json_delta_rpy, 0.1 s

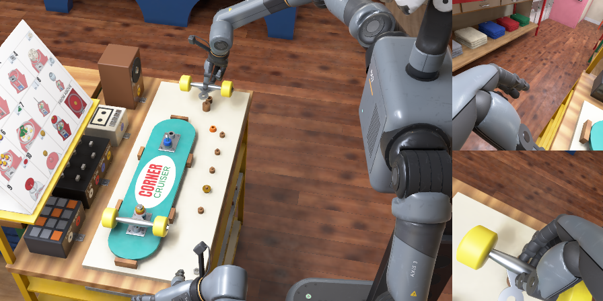R 548 -521 110, 27 37 -89, -17 -89 -42, 13, tips 16 33 123, 25 62 125, 6 62 124, -13 42 57. L 589 288 166, 38 -61 -69, -76 -63 14, 96, tips 17 13 122, 29 -106 123, 6 -107 125, -18 -107 121. Camera 410 937 1313, 3 -69 -72, -100 -6 1

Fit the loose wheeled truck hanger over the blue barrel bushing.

{"right": {"position": {"x": 7.2, "y": 19.5, "z": 3.8}, "rotation": {"roll": 0.0, "pitch": 0.0, "yaw": 0.5}, "grip": 0.00}, "left": {"position": {"x": 0.0, "y": 0.1, "z": 0.0}}}
